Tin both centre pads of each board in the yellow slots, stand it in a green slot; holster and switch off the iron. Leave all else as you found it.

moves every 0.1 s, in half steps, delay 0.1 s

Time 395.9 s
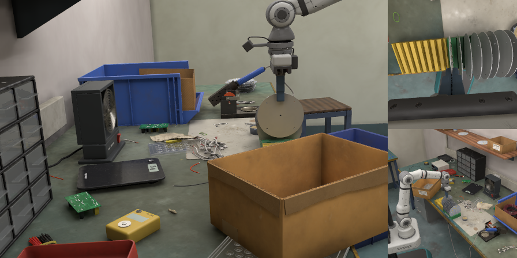C515 R556568566500600501509499600001e645484558

hold
hold
hold
hold
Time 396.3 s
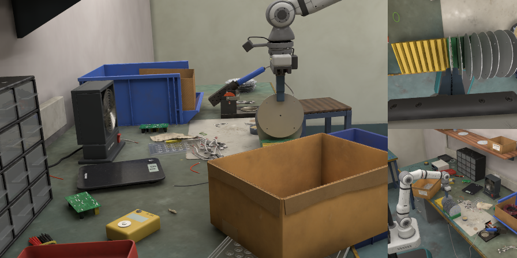C515 R556568566500600501510499600001e645484558

hold
hold
R500508497
R500518497
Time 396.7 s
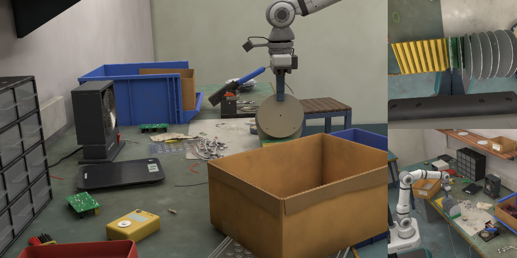C515 R556568566500600501510499600001e645484558

R500526500
R498530501
R500530500
R500526500
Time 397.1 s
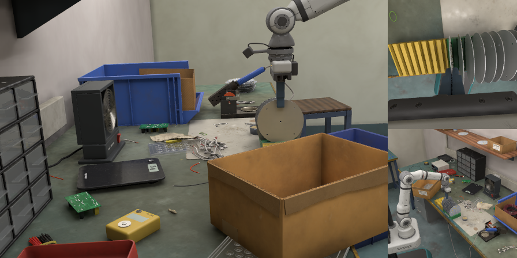C515 R556573566500600501509499600001e643484558

R501520502
R500514500
R500506500
R500502500500500500513
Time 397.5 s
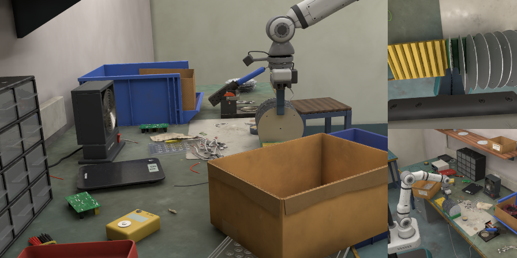C515 R556578566500600501510499600001e641485558

hold
hold
hold
hold
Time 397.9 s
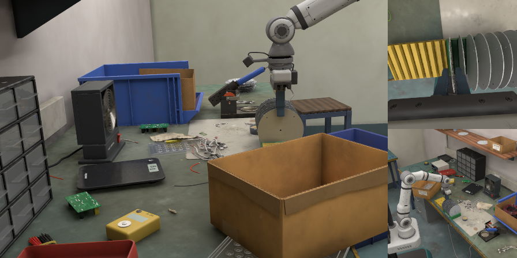C515 R556578566500600501510499600014e641485558

hold
hold
hold
hold
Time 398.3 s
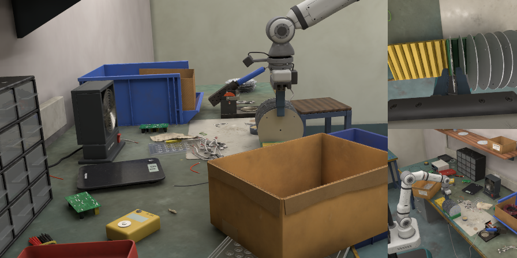C515 R556578566500600501510499600014e641485558

hold
hold
hold
hold
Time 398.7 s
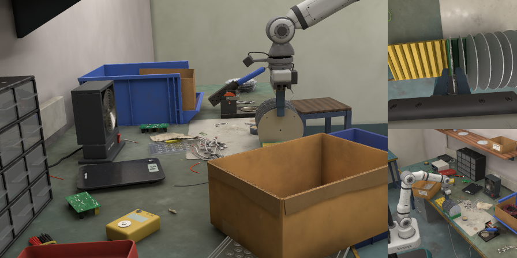C515 R556578566500600501510499600014e641485558

hold
hold
hold
hold
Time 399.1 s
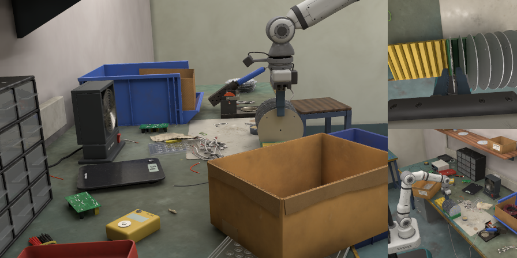C515 R556578566500600501510499600014e641485558

hold
hold
hold
hold
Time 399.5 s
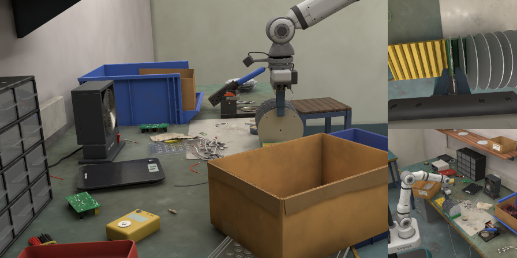C515 R556578566500600501510499600014e641485558

hold
hold
hold
hold
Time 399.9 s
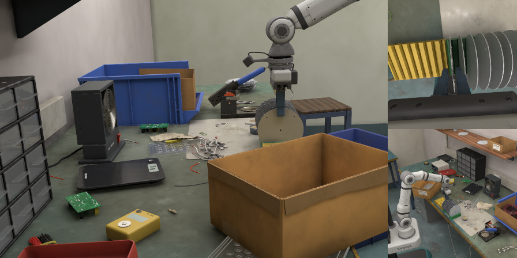C515 R556578566500600501510499600014e641485558

hold
hold
hold
hold
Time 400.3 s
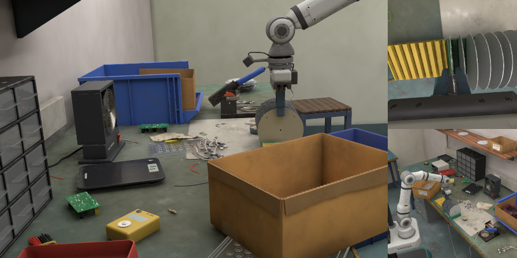C515 R556578566500600501510499600014e641485558

hold
hold
hold
hold
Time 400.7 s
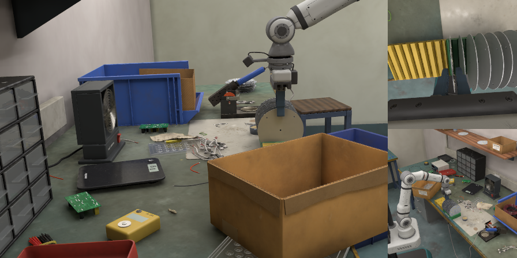C515 R556578566500600501510499600014e641485558

hold
hold
hold
hold
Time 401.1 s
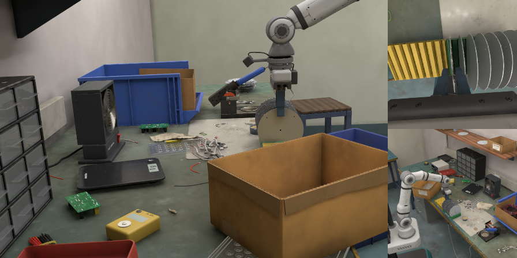C515 R556578566500600501510499600014e641485558

hold
hold
hold
hold
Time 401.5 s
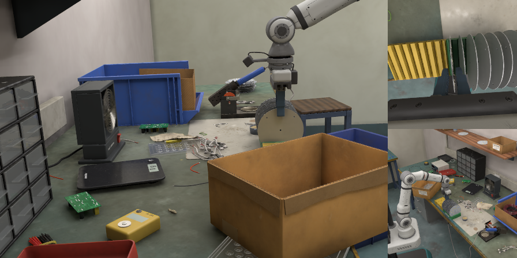C515 R556578566500600501510499600014e641485558

hold
hold
hold
hold
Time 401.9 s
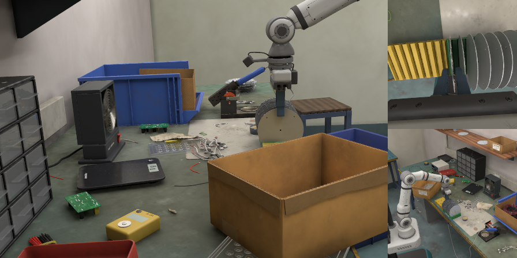C515 R556578566500600501510499600014e641485558

hold
hold
hold
hold
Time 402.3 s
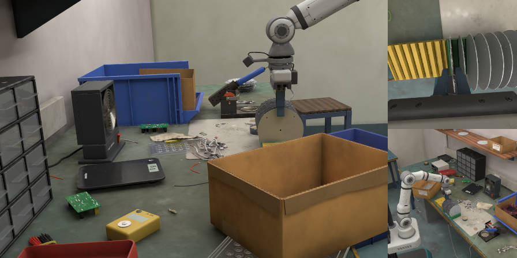C515 R556578566500600501510499600014e641485558

hold
hold
hold
hold
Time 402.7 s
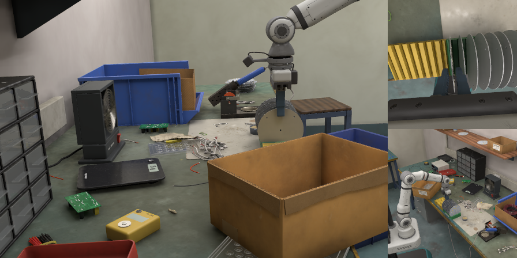C515 R556578566500600501510499600014e641485558

hold
hold
hold
hold
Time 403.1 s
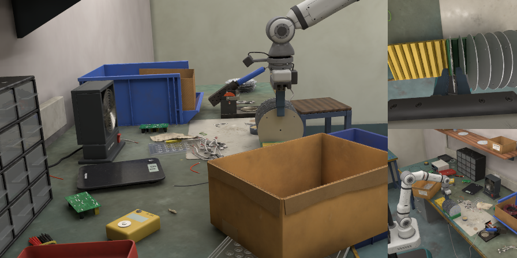C515 R556578566500600501510499600014e641485558

hold
hold
hold
hold
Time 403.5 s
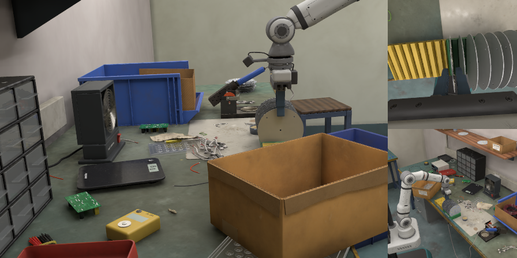C515 R556578566500600501510499600014e641485558

hold
hold
hold
hold
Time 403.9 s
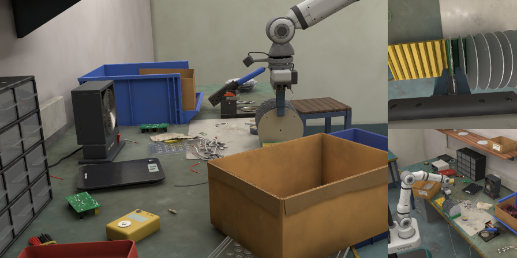C515 R556578566500600501510499600014e641485558

R500484500
R500466500
R504444502
R508432507500502503486
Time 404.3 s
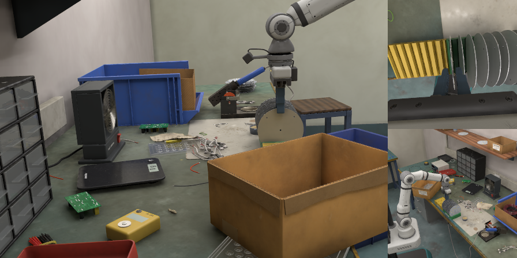C515 R556573566500600501509499600014e644484558

R526448528496502508500
R548474552493504513500
R560498568491506517500
R563512572490506520500
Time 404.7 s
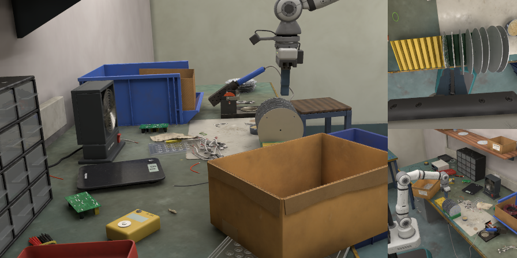C515 R563564574493600498512503599000e657481559

R566518575490506520500
R567520574490506520500
R567522574490506520500
R565522574492506522500
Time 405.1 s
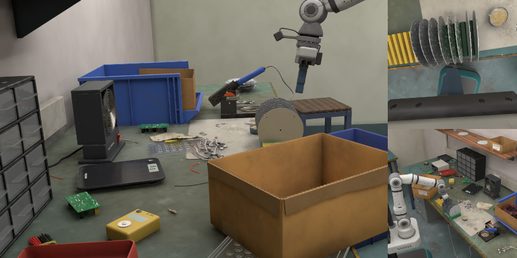C515 R575568587479597491515512598000e668481557

R559528570488506524500
R553536565486508528500
R541544557485508529500
R531546544485508529500
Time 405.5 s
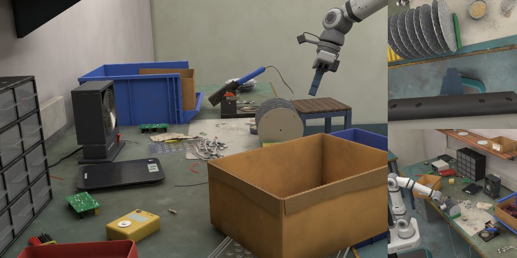C515 R588574602460590484516524596000e672481554

R518550534486508531500
R511552524486508531500
R502552516486510531500
R497552512484510532500
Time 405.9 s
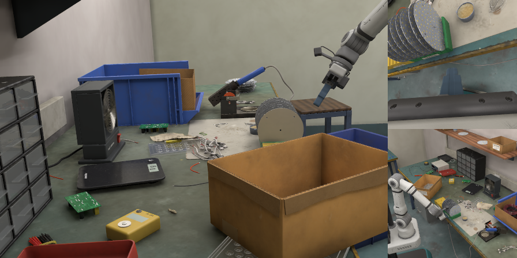C515 R593585610440576477515539591000e666481562

R495552509484508532500
R493554511486508531500
R495552509486510531500
R496552508484510532500
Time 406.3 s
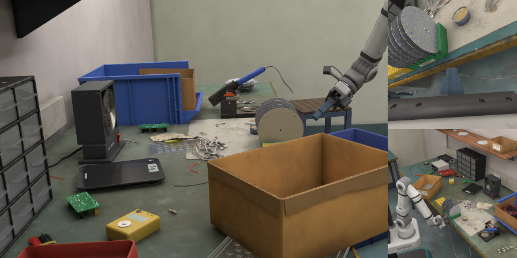C515 R592597613420554474509554584000e656487588

R495554506484508532500
R491558502484508532500
R487564490484510532500
R484568479484510532500
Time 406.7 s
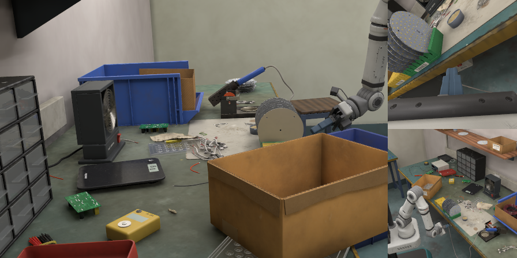C515 R590609613408530475500564577000e648503616

R480566470486508528500
R480560467488506524500
R484546472491504517500
R491532482494502512500
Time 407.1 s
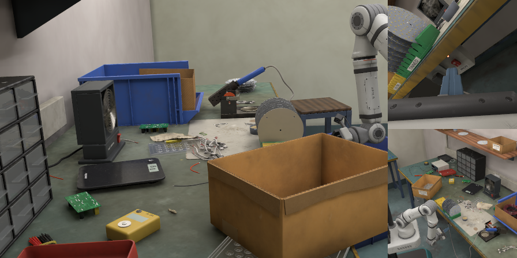C515 R587622608403511478492570571000e638523633

R495514491
hold
hold
hold
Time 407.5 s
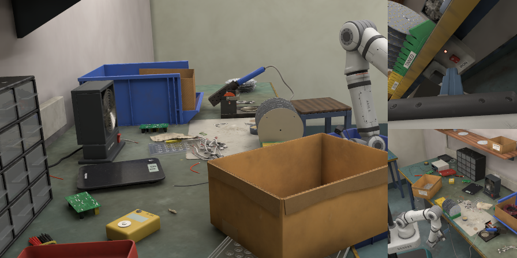C515 R585626606402505479488571569000e634532637

hold
hold
hold
hold
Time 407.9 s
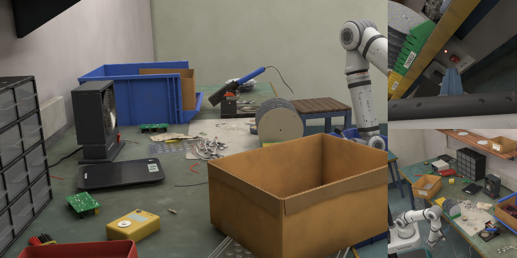C515 R585626606402505479488571569000e634532637

hold
hold
hold
hold
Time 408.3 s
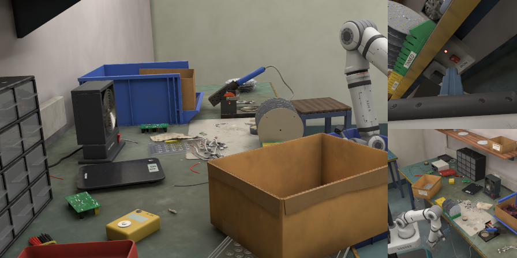C515 R585626606402505478489571569000e634532637

R488500494
R473500488
R459500483
R453500481
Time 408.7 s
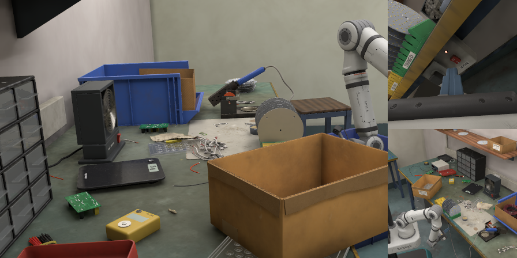C515 R582626605402505478489571569000e630532635

R450500481
R452502484
R461502489
R469500493
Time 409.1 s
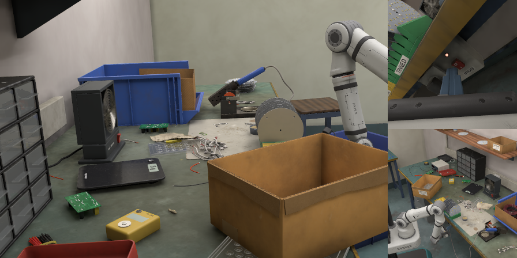C515 R572626601403505478488571569000e619532628

R479500496
R484500495
R485502497
R481502495500500500500
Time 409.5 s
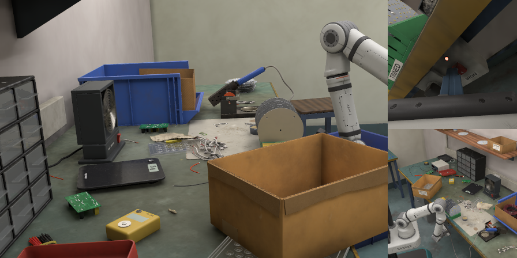C515 R567626600402505479489571569000e614532624

hold
hold
hold
hold
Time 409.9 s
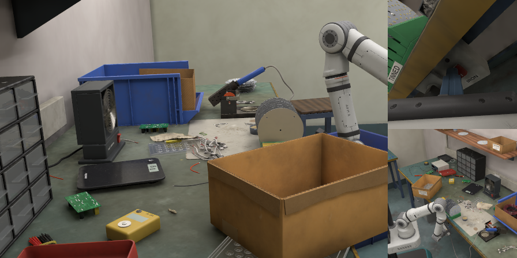C515 R566625600402504480489571569000e613532624

hold
hold
hold
hold
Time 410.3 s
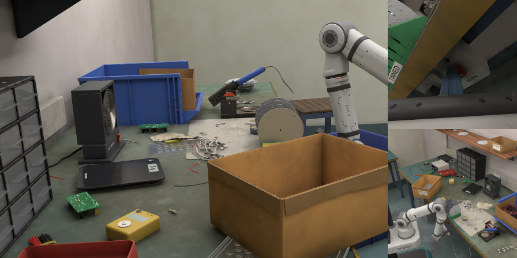C515 R566625600402504480489571569000e613532624

hold
hold
hold
R503506498
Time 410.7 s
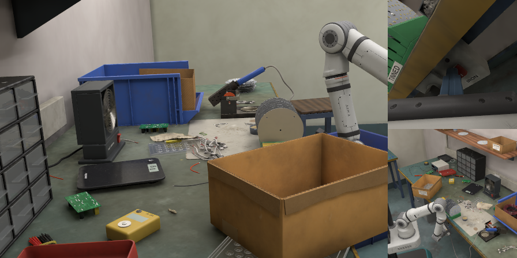C515 R566625600402504480489571569000e613532624

R518506501
R535506506
R550502509499500498540
R567502514499500498540
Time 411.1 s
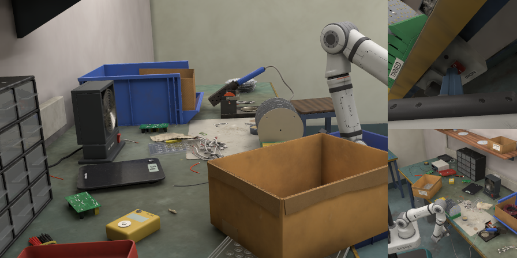C515 R570626600402505479489571569000e616533627

R576504517500498500540
R577506518500500500540
R571506516500500500540
R554504511500500500533
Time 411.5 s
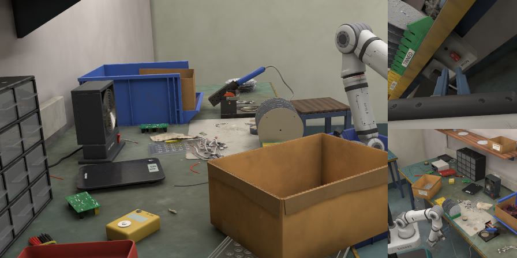C515 R587627604402505479489572569022e637535640

R536502507
R515500503
hold
R500500500
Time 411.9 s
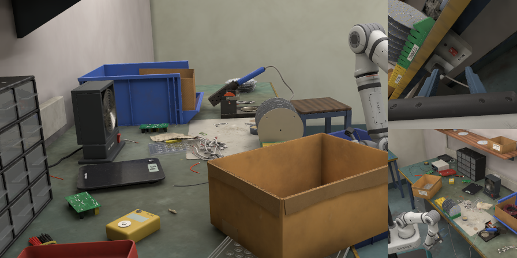C515 R594628606402505479489572569050e643536642

hold
hold
hold
hold
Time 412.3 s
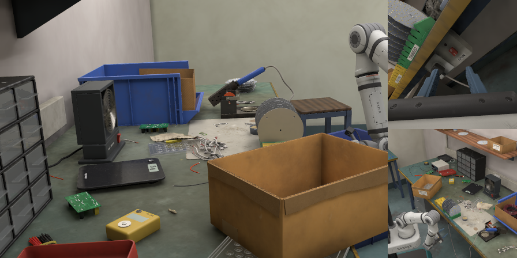C515 R594628606402505479489572569050e643536642

hold
hold
hold
hold
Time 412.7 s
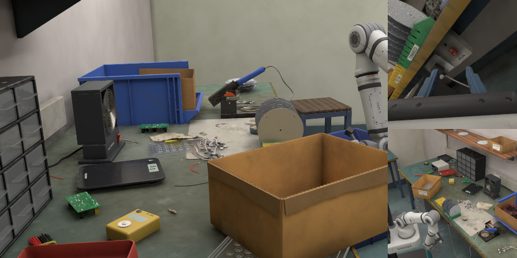C515 R594628606402505479489572569050e643536642

hold
hold
hold
hold
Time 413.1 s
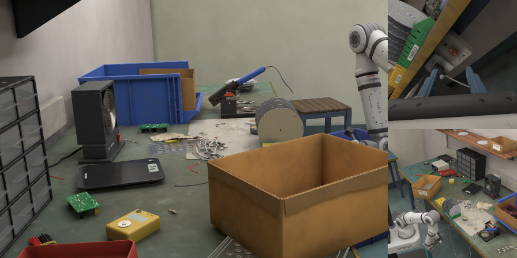C515 R594628606402505479489572569050e643536642

hold
hold
hold
hold
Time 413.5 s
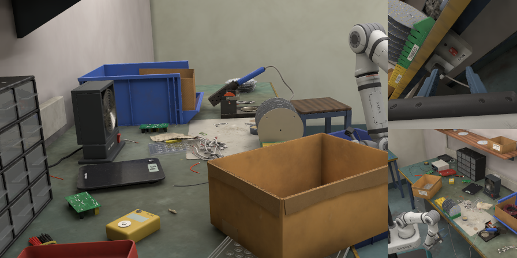C515 R594628606402505479489572569050e643536642

hold
hold
hold
hold
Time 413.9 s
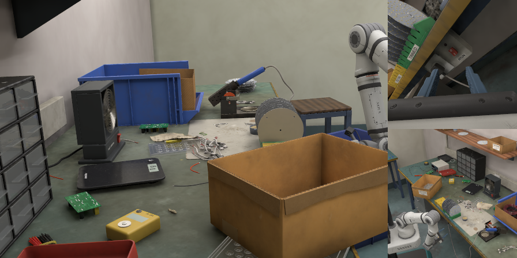C515 R594628606402505479489572569050e643536642

hold
hold
hold
hold
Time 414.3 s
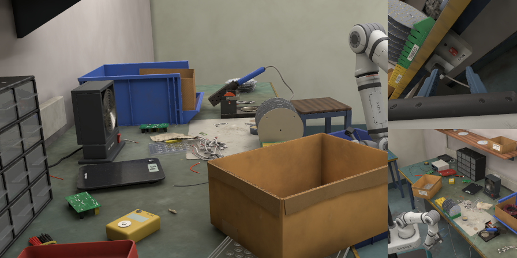C515 R594628606402505479489572569050e643536642

hold
hold
hold
hold
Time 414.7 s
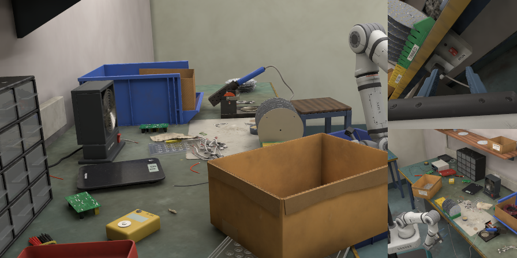C515 R594628606402505479489572569050e643536642

hold
hold
hold
hold
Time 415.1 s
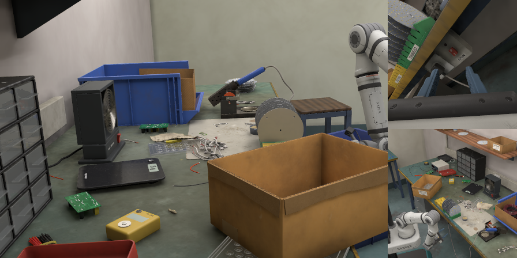C515 R594628606402505479489572569050e643536642

hold
hold
hold
hold
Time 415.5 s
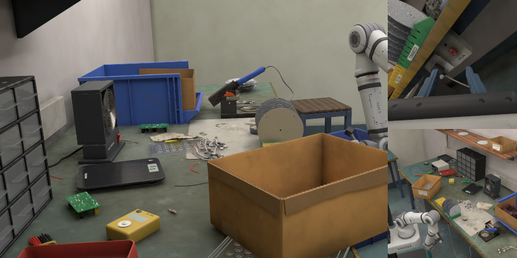C515 R594628606402505479489572569050e643536642

hold
hold
hold
hold
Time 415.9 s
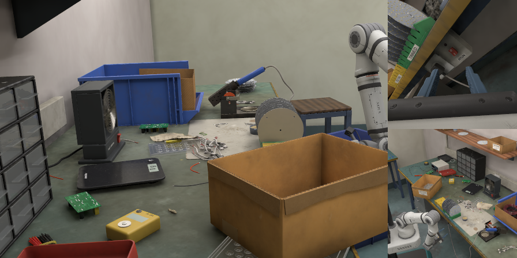C515 R594628606402505479489572569050e643536642

hold
hold
hold
hold
